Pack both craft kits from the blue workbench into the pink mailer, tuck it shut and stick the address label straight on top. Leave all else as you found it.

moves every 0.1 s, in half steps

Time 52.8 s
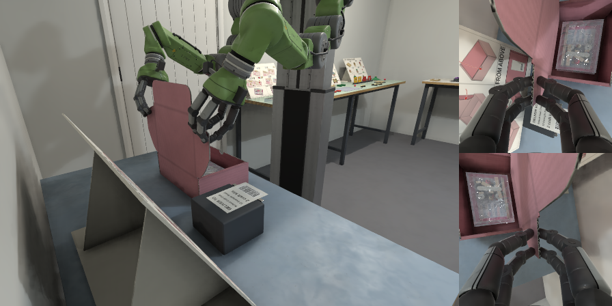C521 R438544450494587451418468453000t518492647i518508647m482509647r482493647e489516537 L486544390451587507565531569000t518508645i518494645m482493645r482507645e557503451

R513498509502530496500t500518491i500477487m500475486r500525486 L512498515502468498500
R521498510503546494500 L516498520504452496500
R525498511503558492500t500516492 L517498524506442495500
R527498509501562488500r500522488 L513498527510438495500
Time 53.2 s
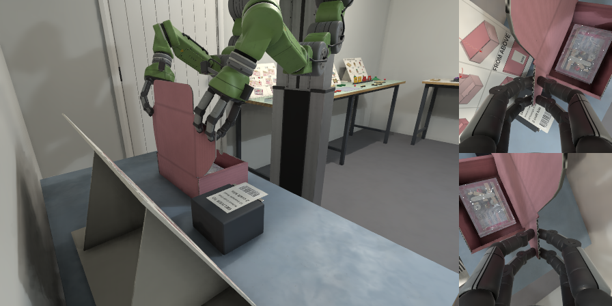C521 R441545452484588456406473479000t518493646i518507646m482508646r482495646e494517538 L488544393453588494542528587000t518508645i518494645m482493645r482507645e560510459

R527498505500564486500 L509498527514436496500
R526498501498564482500 L505500528518436498500
R528500497496564480500 L503500528520438500500
R530502499490562481500 L503500532521440504500
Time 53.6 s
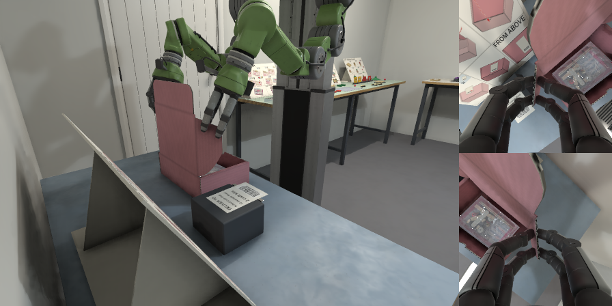C521 R447545453476591465404484524000t518493646i518507646m482508646r482495646e498515537 L490545398460590485499516599000t518508645i518494644m482493645r482506644e560512466

R534502498484560484500 L504502536519440510500
R538504500476558485500 L506504538520442520500
R538506502468554487500 L508506539521446528500i500517491
R539510504463546490500 L510510537518452532500
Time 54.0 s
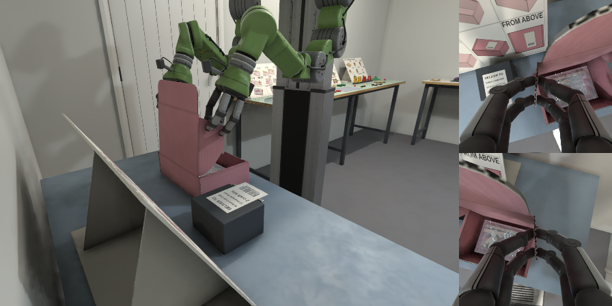C521 R453546452471588462421501562000t518493646i518506645m482507645r482494646e503518541 L491546404456588481458499591000t518508645i518494644m482493644r482507645e565516474

R535514504463536496500 L510514535512462535500
R533518508464524504500m500478489r500523487e522520532 L513518531504476536500e550550555
R532522513467512512500 L517522528498490534500
R530524517468502518500 L521524526492498533500
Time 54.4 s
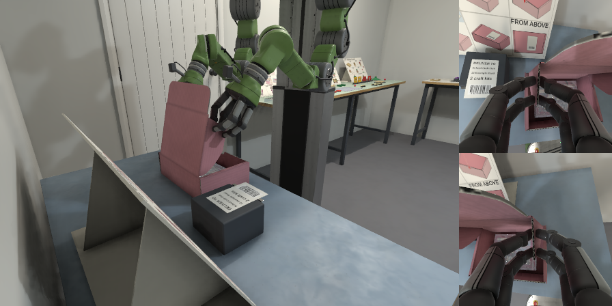C521 R459549454461577449435516574000t518493646i518506645m482507645r482494646e511524554 L494549410441576474443483581000t518508645i518495644m482494644r482507645e576525485

R526526519470496521500 L521524524487504532500
R524528519474492523500 L522528520483508528500m500517492r500480489
R520530520479488524500 L520530518481510526500
R518530518479488526500 L520530516479512526500
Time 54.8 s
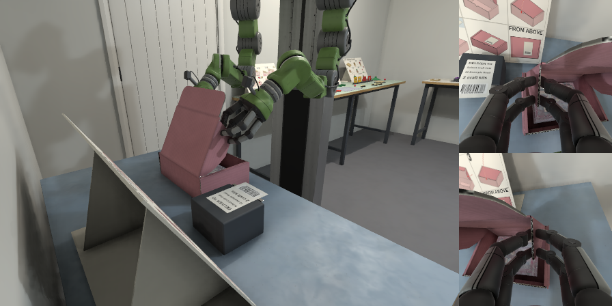C521 R464554457453560435429519568000t518493646i518506645m482506645r482493647e518530570 L498554414426560469450481584000t518508645i518495644m482494644r482507645e585532497

R518532518479488526500 L520532516479512526500
R516532516481488526500 L518534514479512524500
R516532514483488526500 L515534512479512524500
R513530513483488524500t500517491i500480489m500480490r500525486 L515532510480510522500
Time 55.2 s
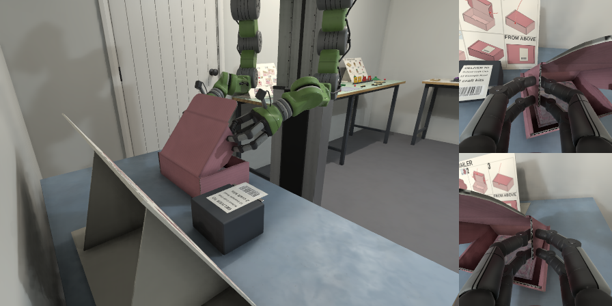C521 R466560460449542425422514561000t518493646i518506645m482506645r482493647e521533581 L502559416415541468459486590000t518508645i518495644m482494644r482508645e591535504

R513524511486490520500 L513526509484508518500
R509514505491494511500 L507516505
Lt500487493i500515492m500516492r500479488
R502500500
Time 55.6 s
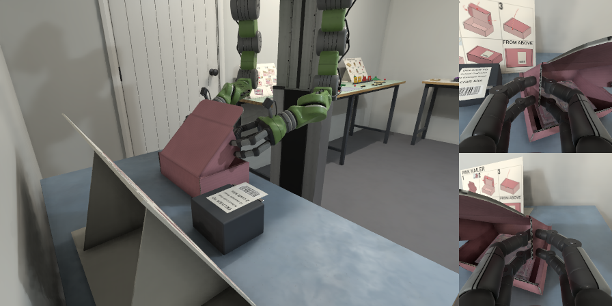C521 R468563461449533421419511557000t518493646i518506645m482506645r482493647e522534585 L503562417411533468463489592000t518508645i518495644m482494644r482508645e592537507

hold
Rt500511494i500486493m500487494r500517491
Rt500503499i500497499m500497499r500504498
Rt500499500i500501500m500501500r500499500
Rt500499500i500501500m500501500r500499500
Rt500498500i500501500m500502500r500499500
Rt500498500i500502500m500502500r500498500
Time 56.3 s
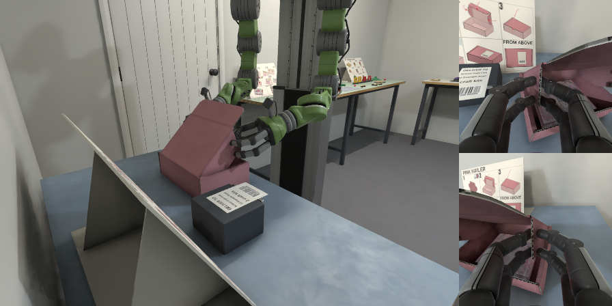C521 R468563461449533420418511557002t518491647i518509645m482509645r482491647e522534585 L503563417411533468463489592000t518508645i518495644m482494644r482508645e592537507

Rt500493499i500507500m500508500r500492499
Rt500490500i500513501m500514501r500489499 Li500515493m500516493r500478487
Ri500514501m500515501
Ri500507501m500509501
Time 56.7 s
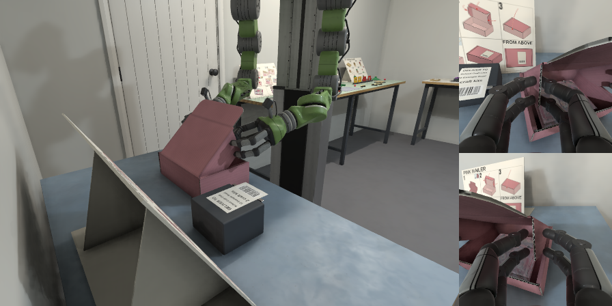C521 R468563461449533420418511556024t518481647i518521646m482522646r482481646e522535585 L503563417411533468463489592000t518508645i518495644m482494644r482507645e592537507

Ri500501501m500501501r500498500
Ri500498500m500497500
Ri500498500
Rm500498500
hold
Li500514494r500478486
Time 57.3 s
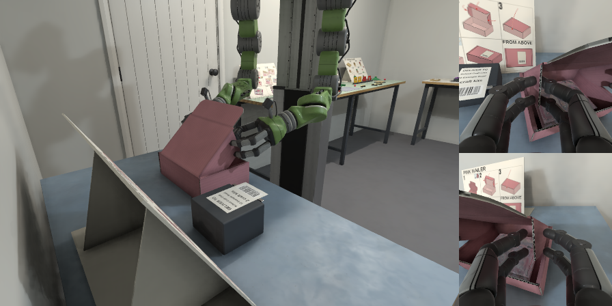C521 R468563461449533420418511556024t518480647i518520646m482520647r482480646e522535585 L503563417411533468463489592000t518508645i518495644m482494644r482507645e592537506

hold
R507496507t500496500i500503500m500503500r500496500
R524488521t500490500i500509500m500509500r500491500
R532482537500498500500t500486500i500514500m500514500r500486500
R511484547501494494500t500483500i500518500m500517500r500483500
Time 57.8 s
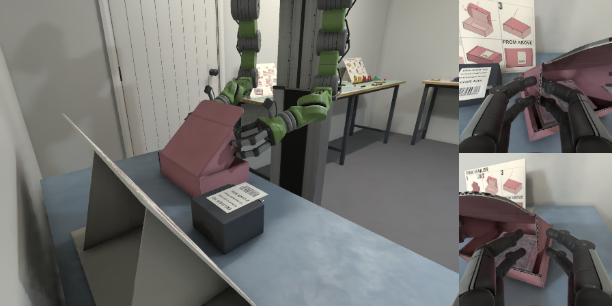C521 R472561465450533420418511556040t518471647i518527647m482527647r482473647e523534589 L503563417411533468463489592000t518508645i518495644m482494644r482507645e592537507

R483488550501490488500t500483500i500519500m500519500r500481500
R467488548501488488500t500486500i500515500m500515500r500485500
R455488533501488488500
R447488516500488486500
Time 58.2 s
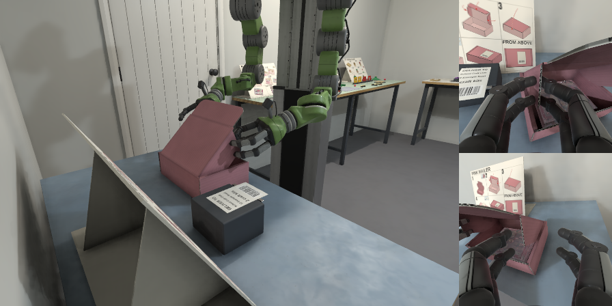C521 R466559474459538417415518550076t518454647i518546647m482546647r482454647e530529593 L503563417411533468463489592000t518508645i518495644m482494644r482507645e592537506

R444488504500486486500 Lt500486492i500513494m500515493r500477486
R446488502500484486500
R440484484500482482500
R428474452501476476500
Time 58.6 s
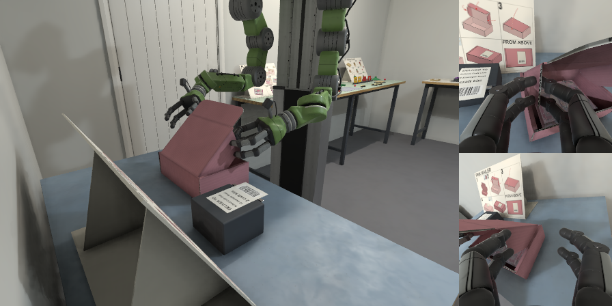C521 R455557473473542413413527540079t518453647i518547647m482547647r482453647e527532581 L503563417411533468463489592000t518508645i518495644m482494644r482507645e592537507

R428470415503470470500
R450478389504468467500
R479496378505470469500
R506514375503472470500
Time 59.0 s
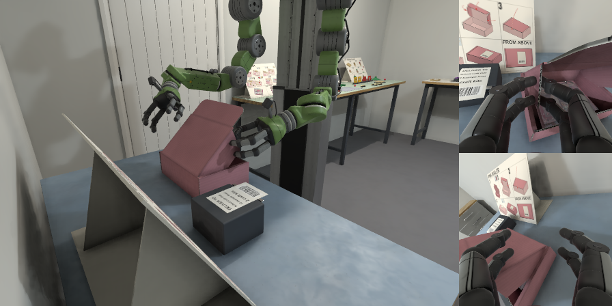C521 R445553452502546411414546522079t518453647i518547647m482547647r482453647e502529558 L503563417411533468463490592000t518508645i518495644m482494644r482507645e592537507

R527530382503474470500
R540542391503474472500
R543548415504478479500
R541546449503488488500
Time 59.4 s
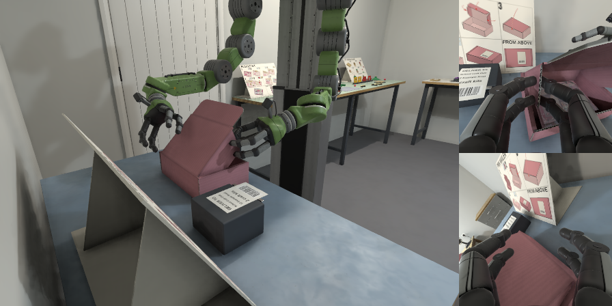C521 R451560430527544414422562507079t518453647i518547647m482547647r482453647e487521539 L503563417411533468463490592000t518509645i518495644m482494644r482507645e592537507

R538540478501494494500
R534534494 Lt500485492i500512495m500515494r500477485
R522524500
R512514501
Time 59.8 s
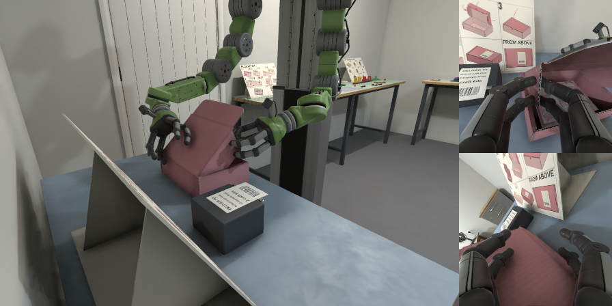C521 R457567427531544415423564505079t518453647i518547647m482547647r482453647e487521536 L503563417411533468463490592000t518508645i518495644m482494644r482507645e592537507

hold
R502500502
hold
Lt500492496i500507498m500509497r500487493
Lt500499500i500501500m500501500r500499500
Lt500501500i500499500m500499500r500501500
Lt500501500i500498500m500498500r500501500
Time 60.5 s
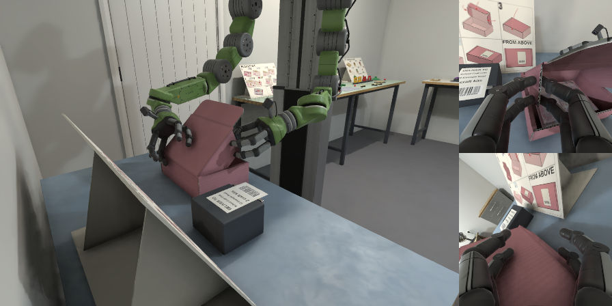C521 R458568427530544415423564505079t518453647i518547647m482547647r482453647e488521536 L503563417411533468463489592001t518511646i518494644m482493644r482509646e592537507

Lt500501499i500498500m500498500r500501499
Lt500502499i500497500m500497500r500502499
R500498502500500502500 Lt500508500i500490501m500491501r500509500
Li500490502m500488502r500509501
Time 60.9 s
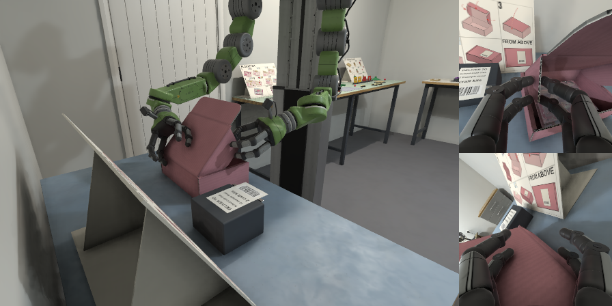C521 R457568426530544416423563506079t518453647i518547647m482547647r482452647e488521537 L503563417411533469463489592011t518516645i518488645m482487645r482514645e592537507

Lt500506501i500491502m500491502
Li500495501r500504501
hold
Li500498500
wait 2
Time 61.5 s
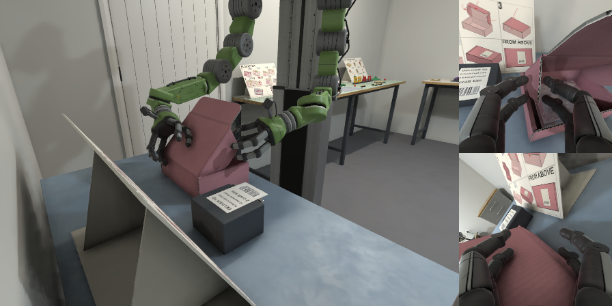C521 R458568427530544416423563506079t518453647i518547647m482547647r482452647e488521537 L503563417411532469463489592023t518519646i518480646m482480646r482519646e592537507

R502498502500500500500 L522488518t500496500i500504500m500505500r500496500
L543474529498502498500
L556448516489508489500t500496500i500504500r500495500
L553422488478514480500t500496500i500504500m500505500r500495500
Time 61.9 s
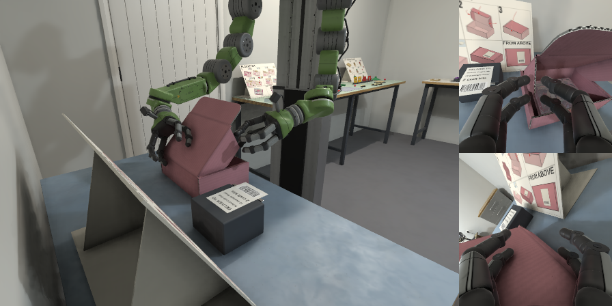C521 R458568427530544416423563506079t518453647i518547647m482547647r482453647e488521537 L510558420411534469465493593015t518516646i518484646m482484646r482516646e594536512

L540406463469520471500t500496500i500504500m500505500r500495500
L521404457462526464500t500496500i500504500m500505500r500495500
L507410475457528458500t500496500i500504500m500505500r500495500
L497420506457528458500t500496500i500504500m500505500r500495500
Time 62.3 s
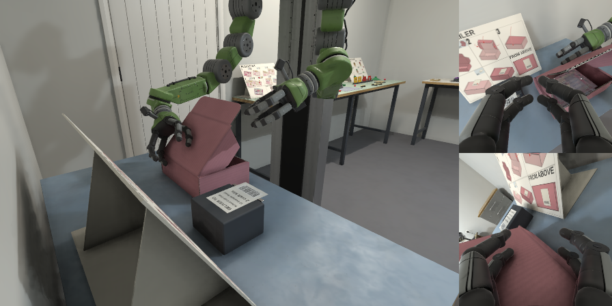C521 R458568426530544416423563506079t518453647i518547647m482547647r482452647e488521536 L516539414416547473483524596006t518511646i518488646m482490647r482510647e590533501

L486432542457528458500t500496500i500504500m500505500r500495500
L477442569459528460500t500496500i500504500m500505500r500495500
L466456590459528460500t500496500i500505500
L455468604459528460500i500505500
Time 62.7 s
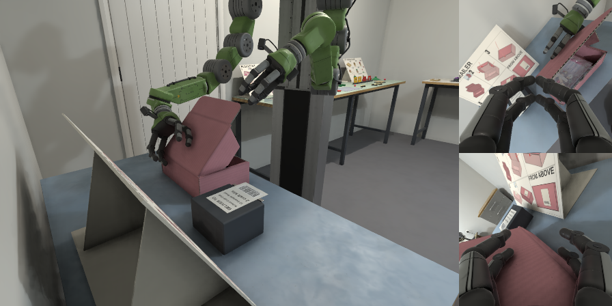C521 R458568427530544416423563506079t518453647i518547647m482547647r482453647e488521537 L512528426427562472512553584000t518506646i518492647m482493647r482507647e589530501

L446482613457528460500t500496498i500507497m500509496r500492496
Re498496498 L440492613460528462500t500495498i500508497m500510496r500490496e491502507
L435500606462528462500t500496498i500506497m500508497r500492497
L434506594464526466500i500505498
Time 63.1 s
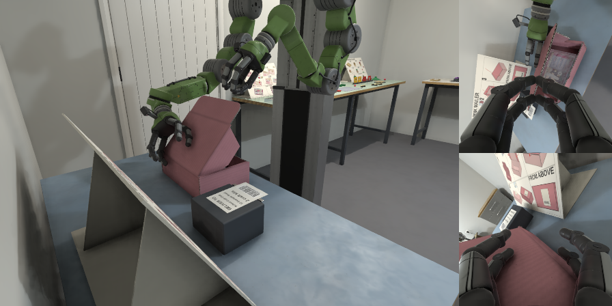C521 R458568427530544416423563506079t518453647i518547647m482547647r482453647e488521536 L500526448440572464544567560000t518506646i518493647m482494647r482506647e587530503

L445508570473520475500
L463508548482514482500m500507497r500493497
L483504524491508491500t500497499
Rr500501500 Li500504498m500506497r500494497
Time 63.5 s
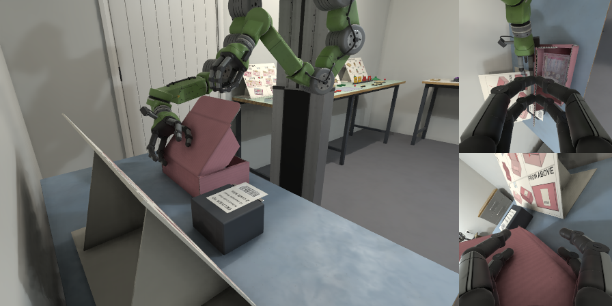C521 R457568427530544416423563506079t518453647i518547647m482547647r482452647e488521536 L491528458447574459559567545000t518506646i518493647m482494647r482506647e582530503

L502500502
Lt500497498
hold
hold
Lr500495497
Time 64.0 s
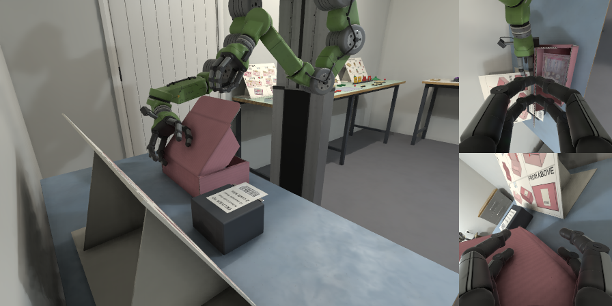C521 R458568427530544416423563506079t518453647i518547647m482547647r482453647e488521536 L491528459447574459559567545000t518506646i518493647m482494647r482506647e582530503

L502502500m500505497
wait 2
Lt500498499i500504498
Lr500495498
R502498502500502500500e498488498 L496504498e502488500
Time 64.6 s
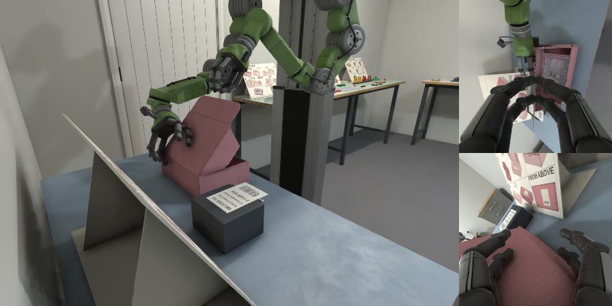C521 R458568427530544416423563506079t518453647i518547647m482547647r482453647e488521536 L491528458447574459559567545000t518506646i518493646m482494646r482506646e582530503

R502498502500504498500 L487514491e498490498
R502500502500506498500 L483520490500500500500m500504498e494496497
L487520489r500496498e491504495
L493518495e500506498
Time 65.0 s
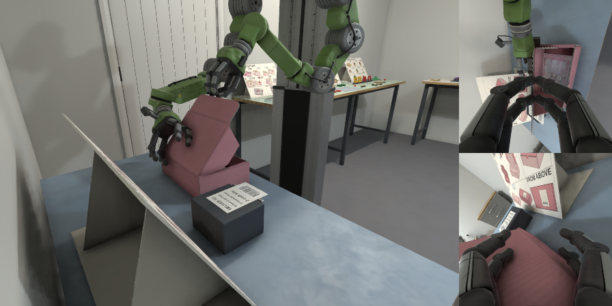C521 R457568427528544415424564508079t518452647i518547647m482547647r482452646e488520537 L488532456447574459559567545000t518506646i518493646m482494646r482506646e582529503

R500498502 L500524500498500502500
R498500504 L507536505496500504500i500503499
R496500504 L511544507495500507500i500502499
R496502502500498502500r500499500 L513542509493500509500
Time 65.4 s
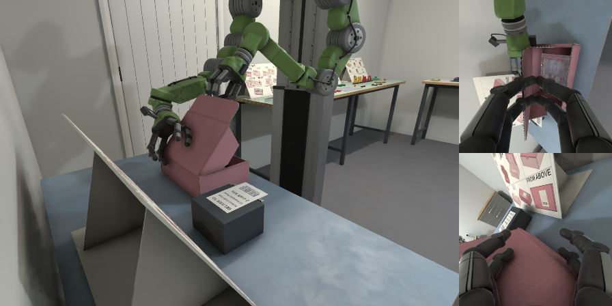C521 R457568427528544415424564508079t518452647i518547647m482547647r482452647e488520537 L489538457445572458557569544000t518507646i518494646m482494646r482507646e587531505

L517538512493500509500
R500498504498498504500r500501500 L518540514491500511500
R502498504498498504500r500502500 L513542513489500513500
R504498504500496504500 L509544509488500515500r500496498
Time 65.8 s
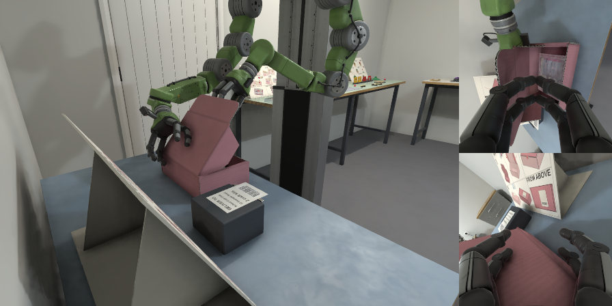C521 R457568427528544415422563507079t518453647i518547647m482547647r482451647e488520537 L491547459440565454552576539000t518506646i518493646m482494646r482507646e599533508

Rr500503500 L502544502490500515500
R502500502500498504500 L498544498491502513500
R502502502500498504500 L494542497491502511500m500503498
R504502502501496506500 L491542495493500509500
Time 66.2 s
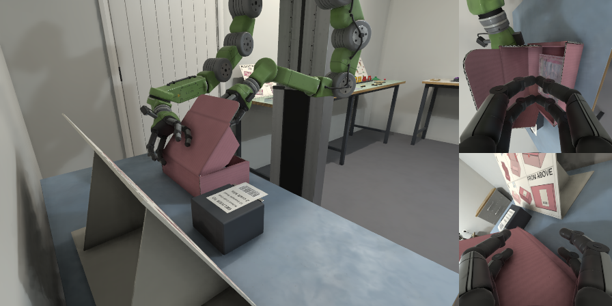C521 R457568427529545416421561506079t518453647i518547647m482547647r482451646e488520537 L491556458434556450545583534000t518506646i518493646m482494646r482507646e605534510

R504502502501496508500 L489540493
R506502503501494508500r500504501 L489538491m500503499
R506504503499494510500 L487538489
R506504503499494512500 L485536488502500498500
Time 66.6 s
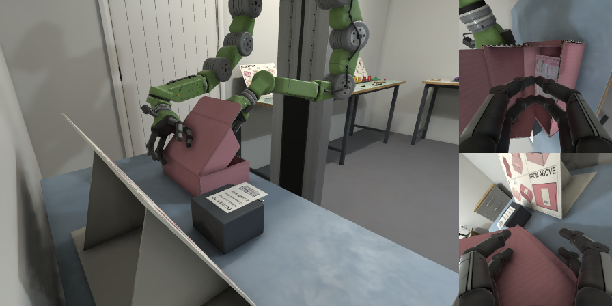C521 R457568427529547417418557504079t518452647i518547647m482547647r482451647e488520536 L488564456433554449543584533000t518506646i518493646m482494646r482507646e604535510

R508506503501494512500r500504500 L485534488
R506504503501496510500r500505500 L489522491502500498500
L496510496502500498500
Rr500505500
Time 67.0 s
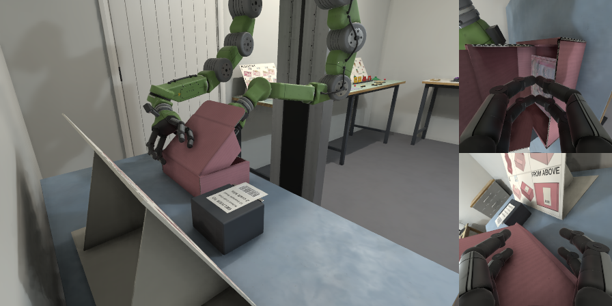C521 R458568427529549417415553502079t518452647i518547647m482547647r482451647e488520537 L485569454434556449544583534000t518506646i518493646m482494646r482507646e601536509

R504506504500498502500
hold
Rr500505500
hold
Rr500506500
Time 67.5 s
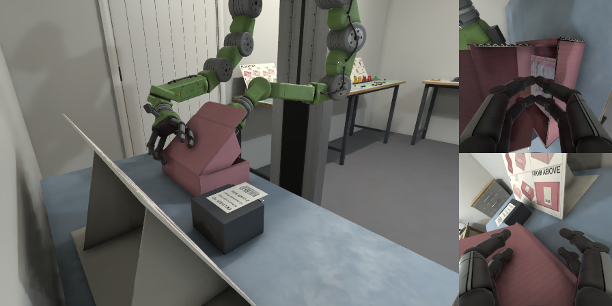C521 R458568427529548418415553501079t518452647i518547647m482547647r482452647e488520537 L485569454434556450545583534000t518506646i518493646m482494646r482507646e600536509

L515492508
L532480521502500498500
L546460531504500496500
L552438537505500493500
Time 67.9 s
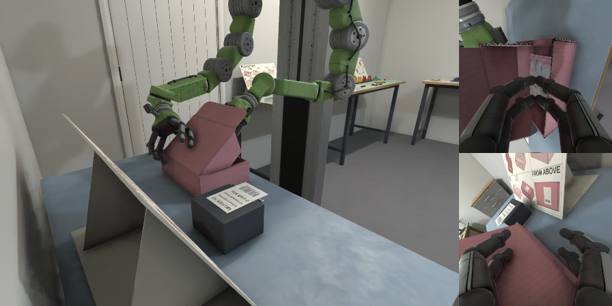C521 R458568427529548418415553501079t518453647i518547647m482547647r482452646e488520537 L491565458435558450546582535000t518506646i518493646m482494646r482507646e606535510

L546420533505500493500i500504499
Rr500506500 L535408528505500493500
L518404518505500491500
L503404510505500491500
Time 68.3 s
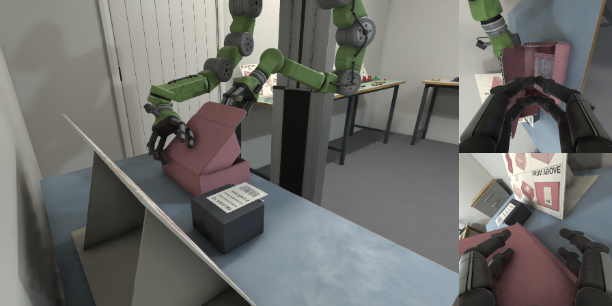C521 R458568427529548418415553501079t518453647i518547647m482547647r482452646e488520536 L499548464438563453550578538000t518506646i518493646m482494646r482507646e609532510

L490420501505498493500
L483442494505498493500
L487466493
Rr500506501 L494484497
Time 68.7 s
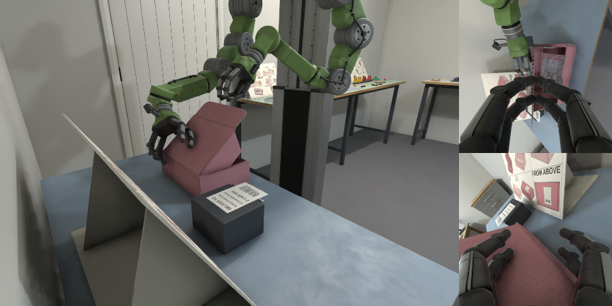C521 R458568427529548418415553501079t518453647i518547647m482547647r482452646e488520537 L496535463441567455553574541000t518506646i518493646m482494646r482507646e599531508

hold
hold
L493510495
Rr500506500 L485518490
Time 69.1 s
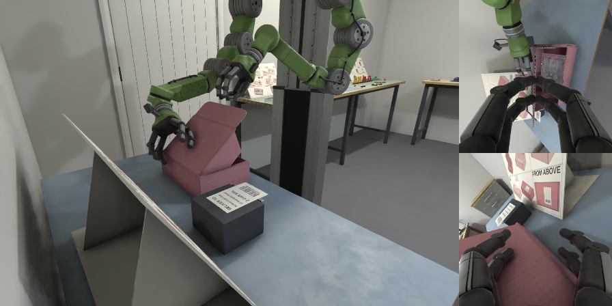C521 R458568427529548418415553501079t518453647i518547647m482547647r482453647e488520537 L495536462441567455553574541000t518506646i518493646m482494646r482507646e598531508

L483520488
L487514489
L491512491
R502504502500500502500 L491510495
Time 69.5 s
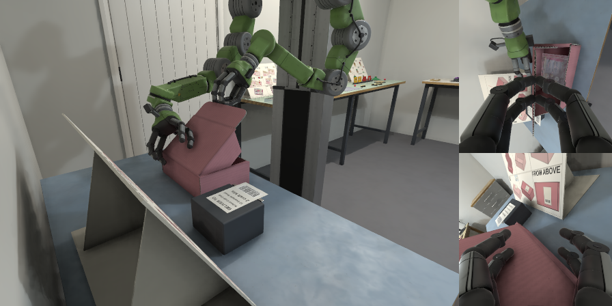C521 R458568427529548418415553501079t518452647i518547647m482547647r482453647e488520537 L492539460441567455553574541000t518506646i518494646m482494646r482507646e596532507

R500502502500502498500 L491506495m500504499
R496502502499506494500 L491506495t500496498i500505497m500506497r500493497
R492502501501508490500 L491506493t500495498m500507497r500492497
R492500501501508488500r500502500 L491506493i500506498m500507498
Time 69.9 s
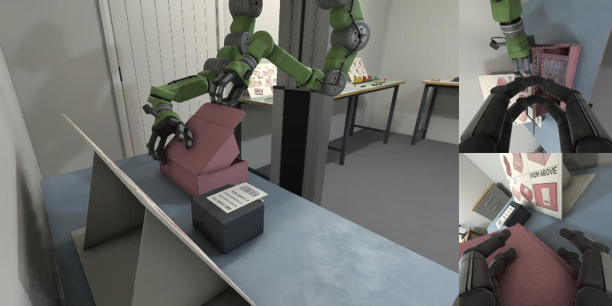C521 R457568427528547416418557504079t518452647i518547647m482547647r482456647e488520537 L491540459441567455553575541000t518505645i518495645m482495645r482505645e594532507

R492498501499506490500r500500499 L491504493m500508498r500492498
R496498502499504492500 L493502495r500492498
Rr500496500 L496502496m500509497r500491497
Rr500496500
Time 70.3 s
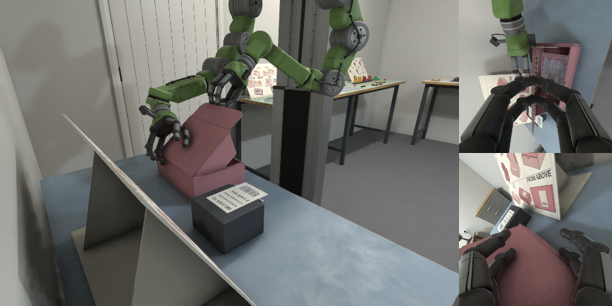C521 R456568427529545416421562506079t518452647i518547647m482548647r482456646e487519536 L490540458441567454553575541000t518505646i518495646m482495646r482505646e593532506

R502502504500502498500r500496500 Lt500495498
hold
Rm500498500 L498508500500502500500i500507497m500510496r500491496
R502502504502506496500 L502520504
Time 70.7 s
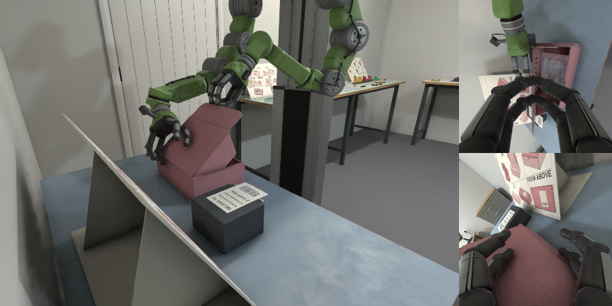C521 R456568427529545415422562506079t518452647i518547647m482548646r482453646e487519536 L490540458441566454553575540000t518505646i518495646m482495646r482504646e593532506

R501504506501508494500 L505534508500504500500
Rm500498500 L505544508498504502500r500491497
R503508508500504498500 L503548506495504507500
R505508506502502500500 L498554502493502511500
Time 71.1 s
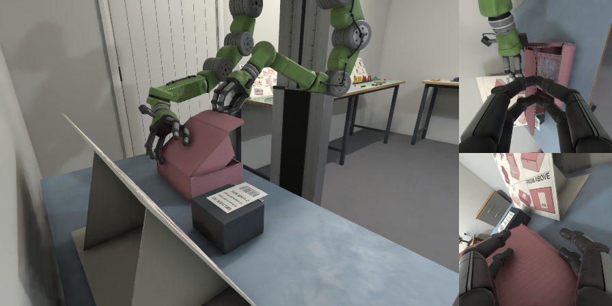C521 R455567427527544415422562507079t518452647i518547647m482550646r482453646e487520537 L492547459438564454551577537000t518505646i518495646m482496646r482505646e599533508

R507510505502502500500m500496500 L494556499492502515500
R507510505502500500500m500496501 L490554497492502515500r500490496
R507508505502500500500m500495501 L487550495491502511500
R509508505502500500500 L485546494493500509500
